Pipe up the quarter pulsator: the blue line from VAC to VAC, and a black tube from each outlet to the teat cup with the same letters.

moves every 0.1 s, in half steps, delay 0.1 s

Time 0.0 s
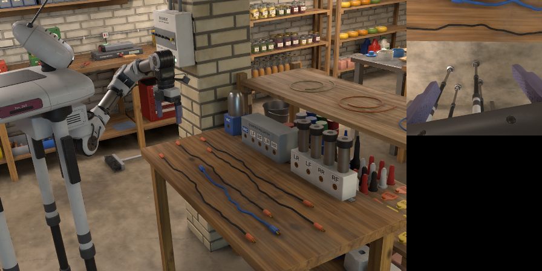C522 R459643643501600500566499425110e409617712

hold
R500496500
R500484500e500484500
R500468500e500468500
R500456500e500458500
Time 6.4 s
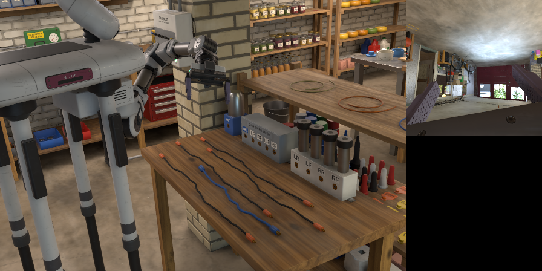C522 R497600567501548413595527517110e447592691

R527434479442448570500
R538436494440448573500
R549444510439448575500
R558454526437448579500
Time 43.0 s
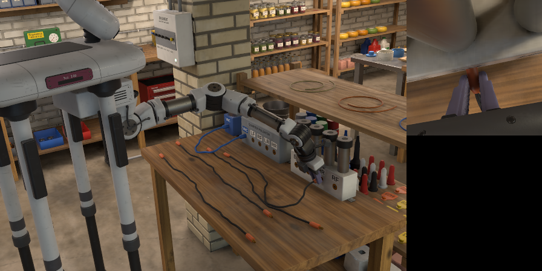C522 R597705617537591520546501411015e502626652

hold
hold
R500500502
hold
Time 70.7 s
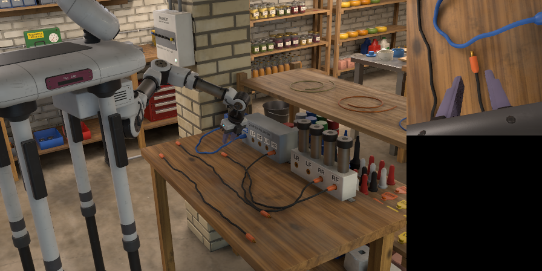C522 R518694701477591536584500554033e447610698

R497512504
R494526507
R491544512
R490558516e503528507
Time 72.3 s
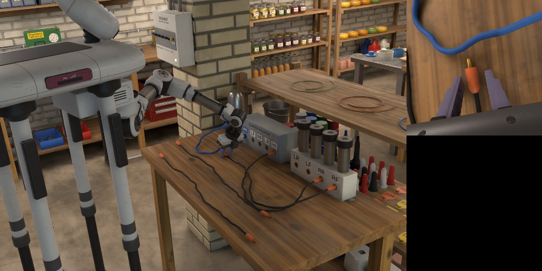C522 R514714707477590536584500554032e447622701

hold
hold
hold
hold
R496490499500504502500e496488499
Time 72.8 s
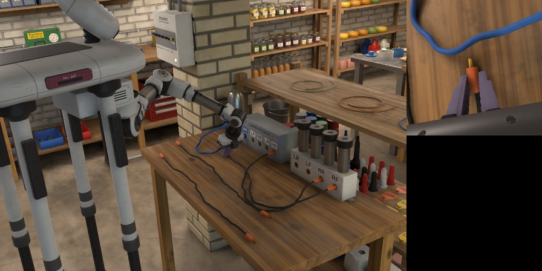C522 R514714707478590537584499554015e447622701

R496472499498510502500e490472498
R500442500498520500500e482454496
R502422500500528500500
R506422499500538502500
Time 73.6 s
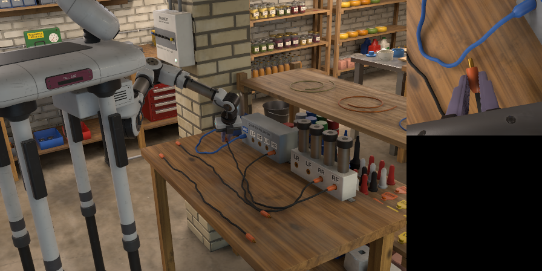C522 R516695706495590542599500512015e437608700

R535508489498574502500e472506506
R535508489498576500500e470506506
R535508489498576500500e470508506
R537510491498574500500e476512505
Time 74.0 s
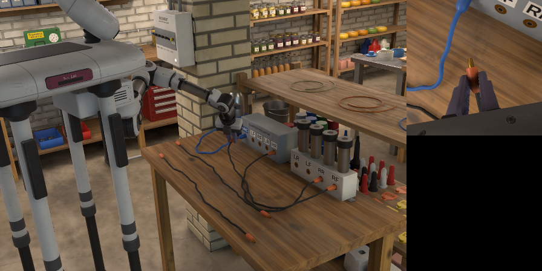C522 R524696704517591539591501458015e431611702

R540518496498568500500e484520507
R546528506498558500500e503530507
R546534514498546500500e517536506
R538532516500530500500
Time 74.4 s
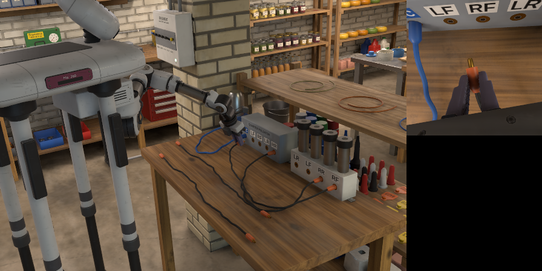C522 R533699704534591525559501419015e428615703

R526522514500518500500
R513510507500508500500
hold
hold
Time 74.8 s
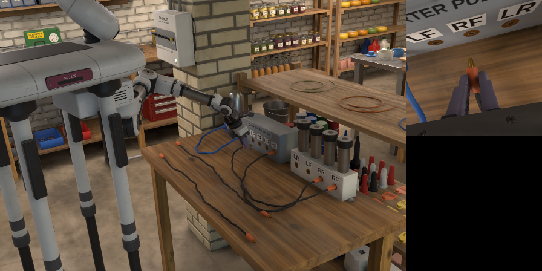C522 R539704706537591519546500411015e431621704

hold
R510500500
R522502501
R534502503
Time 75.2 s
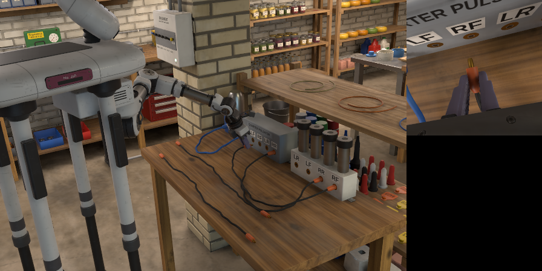C522 R540704706537591520546500411015e432621704

R537500508
R533500509e532504494
R525500509
R516500510
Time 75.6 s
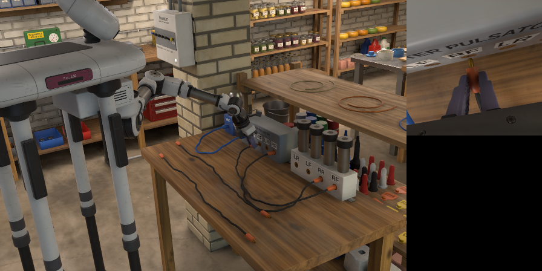C522 R548705708537591520546500411015e439623703

R513500507
R509502504
hold
hold
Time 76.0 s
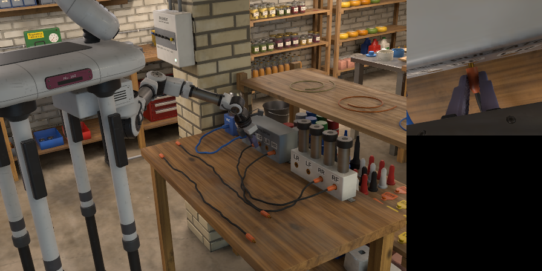C522 R549704709537591520546501411015e441623703

hold
R509502504500502498500
R517504508503502496500
R522504511
R524504511
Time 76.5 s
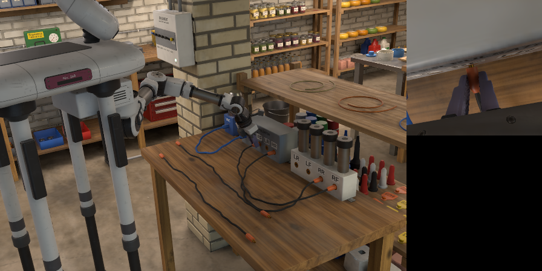C522 R550704709537591520546501411015e441624703

R522504511501500496500
hold
hold
R509502504
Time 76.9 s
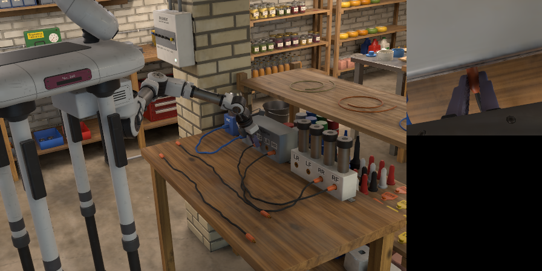C522 R551704710537591520546501411015e442625702

R500502500500502498500
R500500498
R500500498500500500518
hold
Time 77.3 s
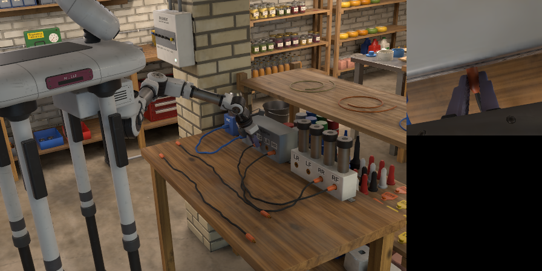C522 R551704710538590520546501411015e442624703

hold
hold
hold
hold
hold
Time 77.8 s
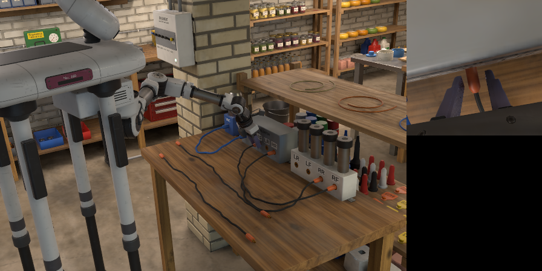C522 R551704709538590520546501411033e442624703

hold
R494490499e496486499
R487476493e488476499
R472456486500506500500e469466502
R458444477498516502500
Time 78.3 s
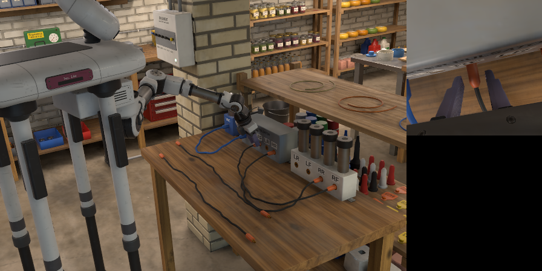C522 R549701708538590520545501411033e440622702

R443444459498532502500
R435456441498544500500e420474504
R448474418498548500500e443482500
R469488395500546502500e476492499
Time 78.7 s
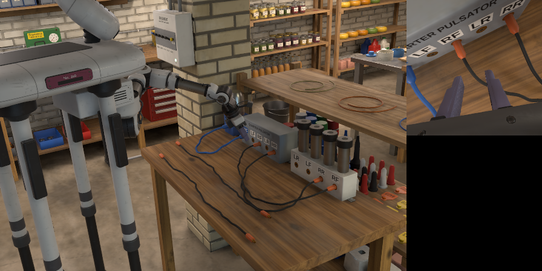C522 R536690698541590510521501402033e426615703

R491502379500544502500e506500499
R504508374498540500500e527502499
R509508371498538500500e541504498
R507508369498536502500e552506497
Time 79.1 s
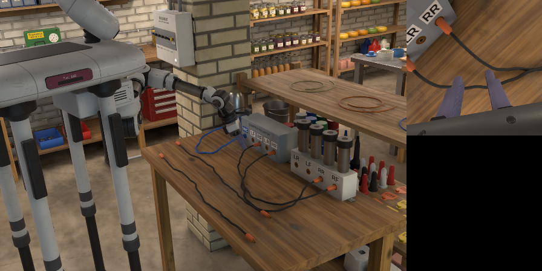C522 R534690672542591496490501401033e425614703

R507510369498536502500e559508494
R509508371500538500500e565508491
R508508373500538500500e572510487
R508508373500536500500e577508482
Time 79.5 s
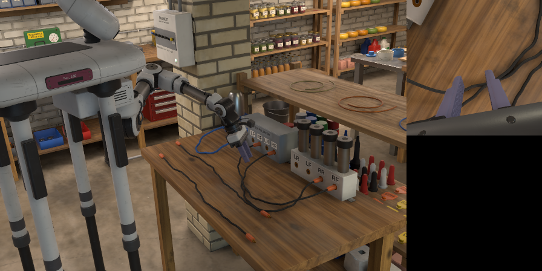C522 R536692643539591485462501407033e438615702

R507510371498536500500e583510474
R507508371498538500500
R506508373500538502500
R508508373500536502500e593516454
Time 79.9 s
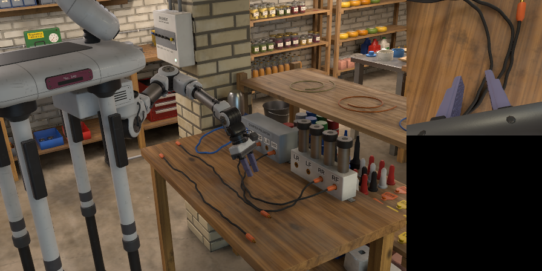C522 R537694615533591475438501421033e456617696

R509508377498534500500e589510447
R507506387498532500500
R504504415500524500500
R503504446500516500500
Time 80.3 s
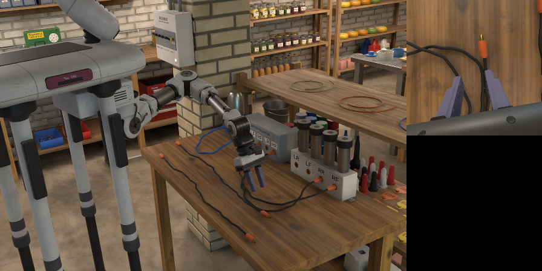C522 R539695589525591467421500439033e476620685

R501502474
hold
hold
hold
R500500500500502500500
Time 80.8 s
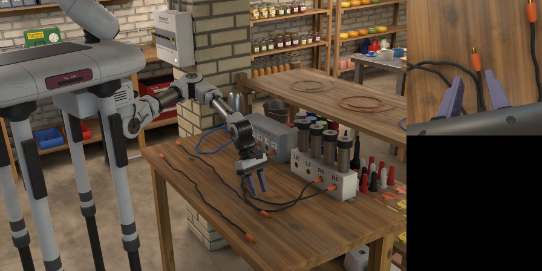C522 R539696584524591466418500443033e481622681

R500502500500502500497
R503510496
R504522493
R505540485e517516487
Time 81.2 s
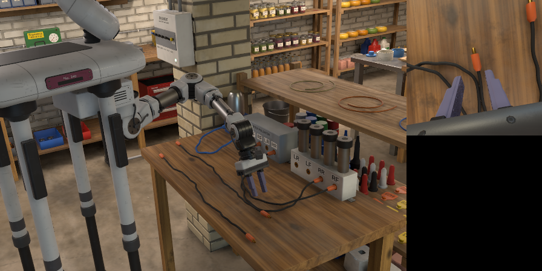C522 R539697584523591466417500444033e481623681

R508554479e525524479
R509556477
R508550479
R507538485
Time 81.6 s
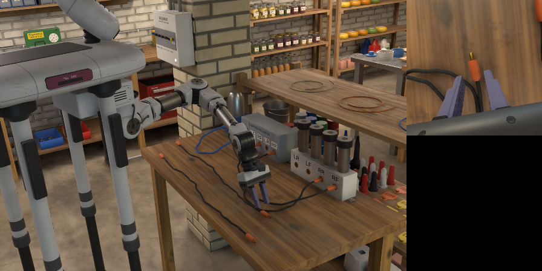C522 R541707580523591466417500444030e486628677

R506528489
R506520493
R503512495
R502506498
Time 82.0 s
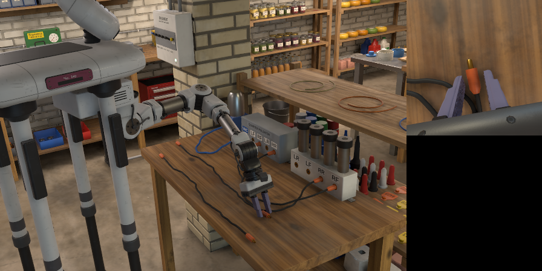C522 R542714577523591466417500444030e488633674

R502506498500500500470
hold
hold
hold
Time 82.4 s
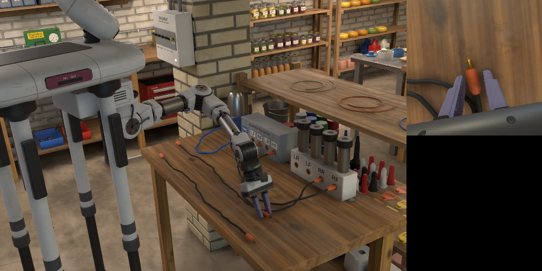C522 R542714577523591466417500444022e489633674

hold
hold
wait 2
R505494505500496500500e497492504
R508478512500490500500e495480505
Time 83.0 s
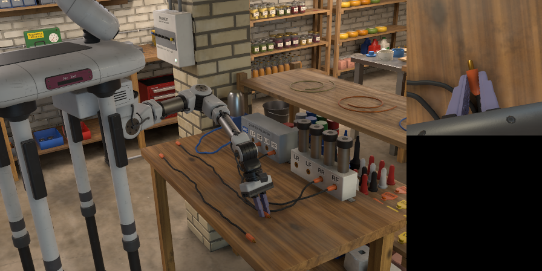C522 R542714577523591466418500443015e489633674

R508450520500484498500e487464512
R510430529500478498500e480456518
R517428538500472500500e475454521
R524438550500464500500e476458517
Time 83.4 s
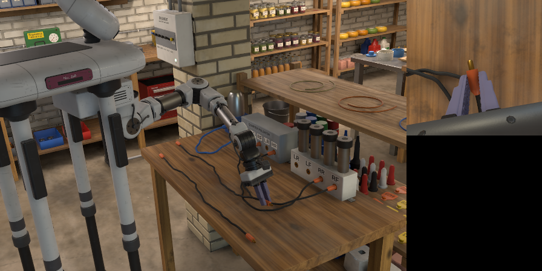C522 R544702582529591469426500433015e486627677

R532462562500452500500e479466514
R541482576502440498500
R549498586502432498500
R553504591500430498500
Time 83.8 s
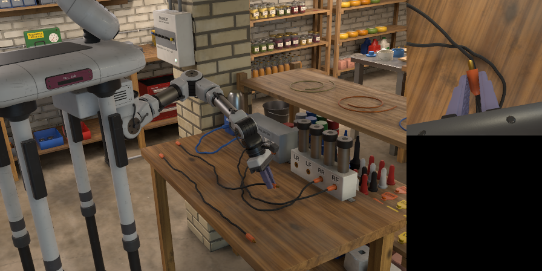C522 R552695597538591483457501409015e481619680

R552508593500430498500e500502500
R553508591502430498500e508494491
R554510585502434498500e515504487
R553516579502438500500e520514484
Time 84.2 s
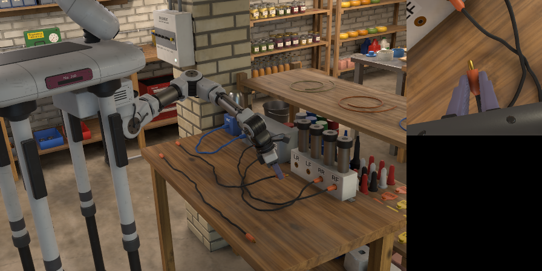C522 R564697617542591504509501400015e481619681

R552526562500450500500e527522477
R550534543500464498500e527528477
R537530526502476498500e523524480
R524520513502486498500e515514485
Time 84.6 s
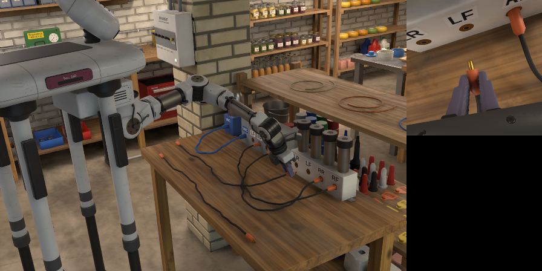C522 R575703629538591518542500409015e486624676

R511510506
hold
hold
hold
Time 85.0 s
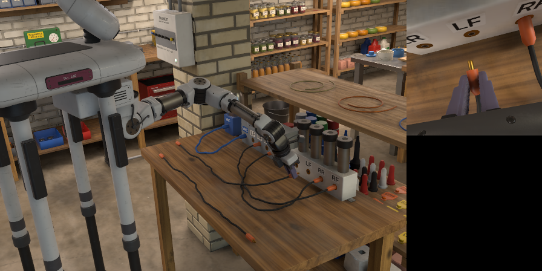C522 R577705630538590520545501411015e488626674

hold
R512500501
R524500503
R534500503
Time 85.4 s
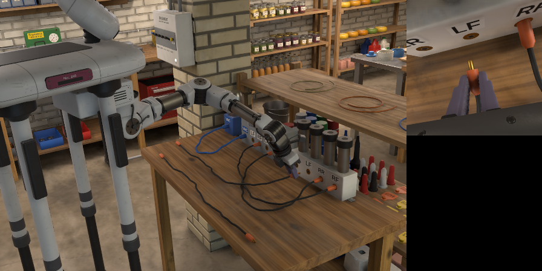C522 R579705630538591520545501411015e488626674

R540498506
R535498507
R527500510
R517500508e506502493
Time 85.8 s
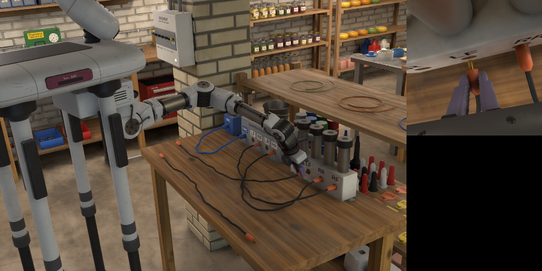C522 R586705632537591520545501411015e492629671

R511500506e503494495
R511498504e503498496
hold
hold
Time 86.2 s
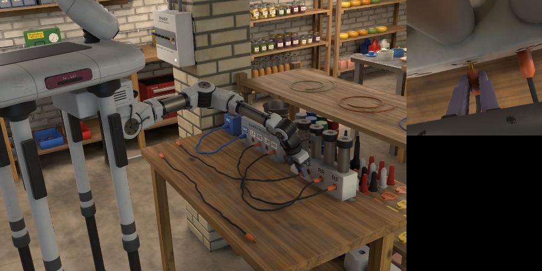C522 R587705632536591520546501411015e492629669

hold
R517500508501500496500
R524500511501500494500
R528500512
R530502514502502492500
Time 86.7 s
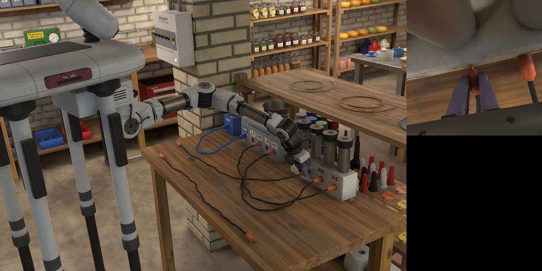C522 R588705633536591520546501411015e493629669

R530502514
hold
hold
hold
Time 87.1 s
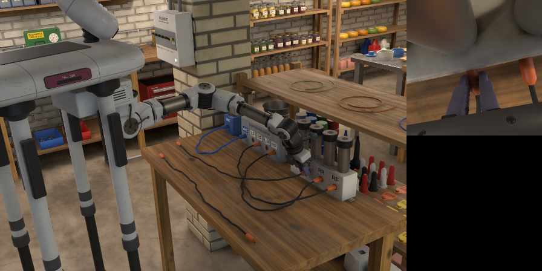C522 R589705634537591520546501411015e493630668

R524502511
R526502512
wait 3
R513500505501502494500
R502498500501502496500e495490505
R500498498
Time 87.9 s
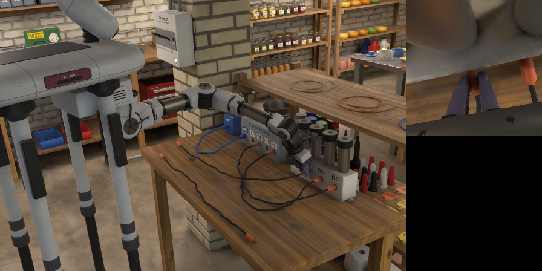C522 R589705634536591520546501411015e493630668

R500498498500500498518
hold
hold
hold
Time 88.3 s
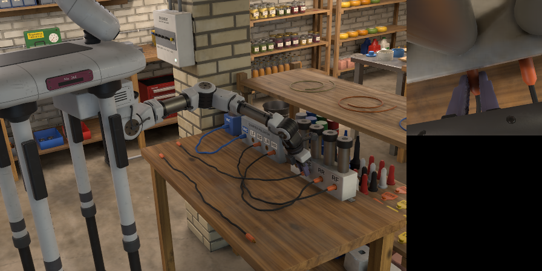C522 R589705634537591520546501411015e493629669

hold
hold
hold
hold
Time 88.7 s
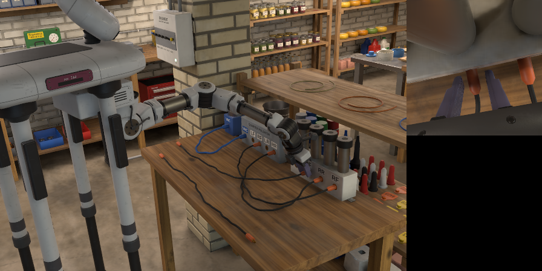C522 R589705633537591520546501411033e493629669

R495488497
R487474493
R474456488500494500500
R457444481500484500500
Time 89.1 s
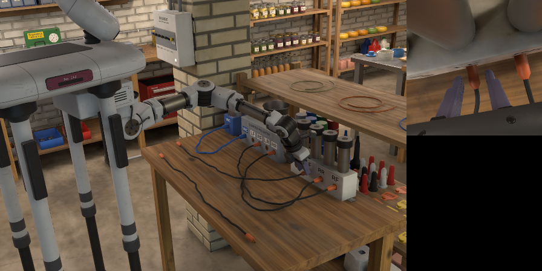C522 R587701632537591520546501411033e492627669

R435444476500468500500e486452507
R416454482500456500500e487450505
R408470511502454500500e473458521
R405486545502458500500e459474538
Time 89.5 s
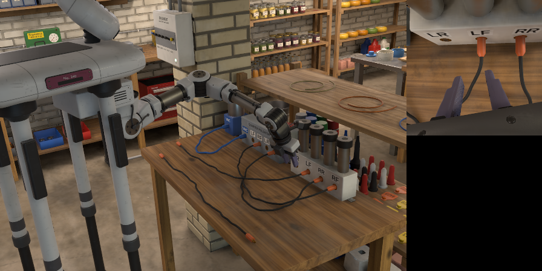C522 R572690628532591528567500425033e489618671

R405498572500464500500e441482555
R408504589500466500500e428484562
R408506595500468502500e422486561
R408506595500468502500e416488558
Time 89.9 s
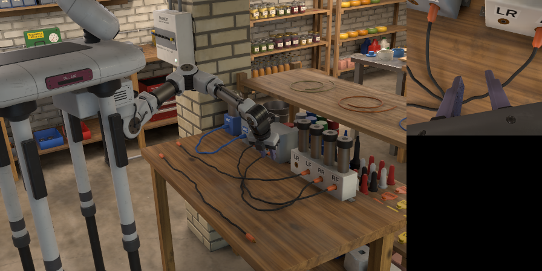C522 R552689645523590536584500446033e477613682

R408506595500470500500e414488551
R408506595500470500500e411488545
R409506593500470502500e408488540
R409506591500470502500e407490534
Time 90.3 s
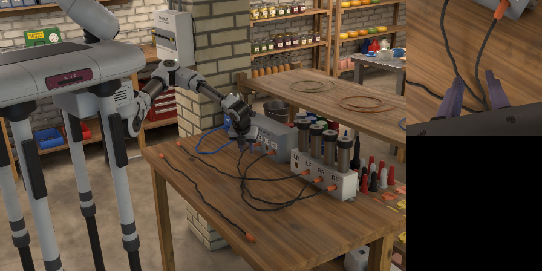C522 R533690666515590540594500466033e458610694

R409504591502468500500e406490527
R409504593502468500500e406492521
R411504594500470502500e403492516
R411506592500470502500e404490510
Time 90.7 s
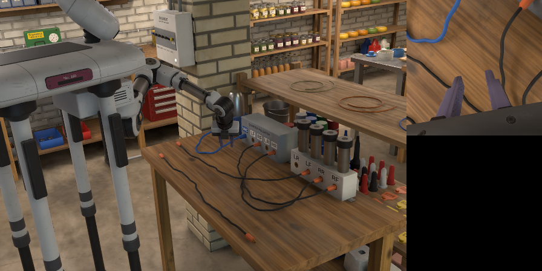C522 R513692686505590543599500489033e437608700

R411506592500470500500e407496505
R411504592500470500500e400526508
R411504592500470500500e401534504
R411506592502470500500e415516495
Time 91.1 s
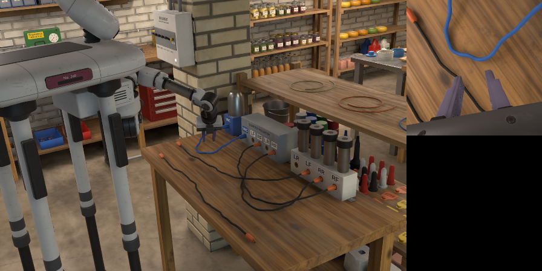C522 R494693707495591542599500511033e415609702

R411506592502470500500e429500487
R411504592500470500500e431502486
R414504588500472500500e442504486
R422504582500474500500e454504486
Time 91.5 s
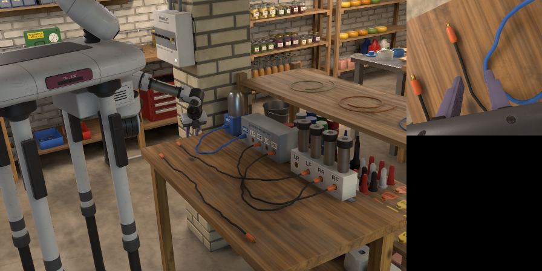C522 R474694727486591540594500533033e398612700

R442504561500480500500e470502490
R463502539502486500500
R482500519
hold
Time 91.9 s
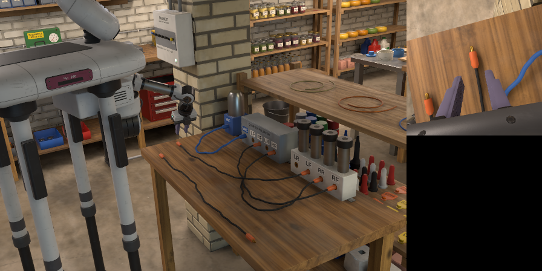C522 R463694739481590538589500546033e390612698

hold
hold
hold
R499510504
R496524509
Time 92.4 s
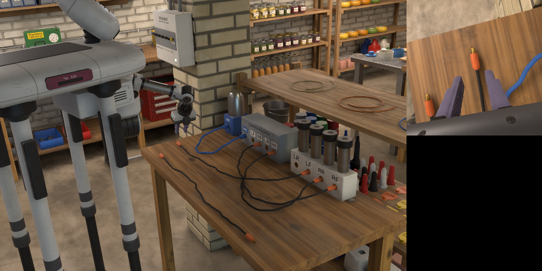C522 R463694740481590538589500546033e390612698

R492542517
R491556523
R491560523500502500500e506534509
R492554521e505528507
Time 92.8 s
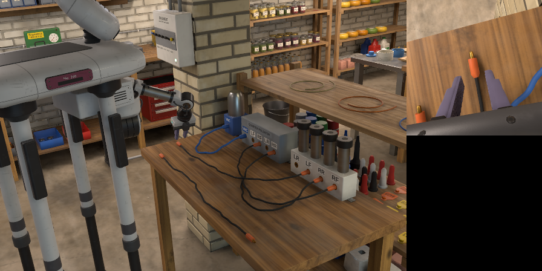C522 R461705744481590538589500546033e390618699

R490542518e503524505
R493532513e500518502
R496520507
R497512505
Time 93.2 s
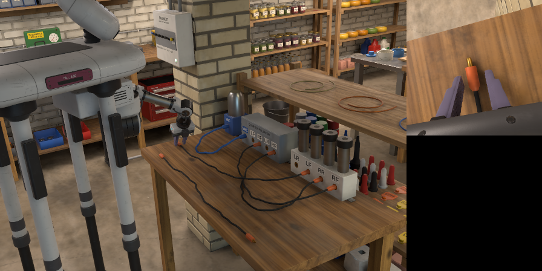C522 R460713747481590538589500545033e391623700

hold
hold
R500502500500500500467
hold
hold
